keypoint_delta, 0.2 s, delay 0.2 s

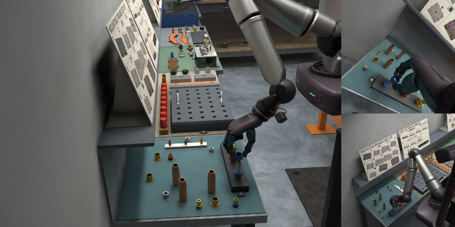R 181 632 963, -7 100 -2, -100 -7 -1, 19, tips 15 29 124, 24 63 126, 6 62 125, -10 42 56, -22 42 51. Base. Camera 753, -3 45 89, 100 6 0

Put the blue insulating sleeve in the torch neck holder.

R500509500486499499515501500t502514496i498490497m500496499r500500500l500500500 B500500500
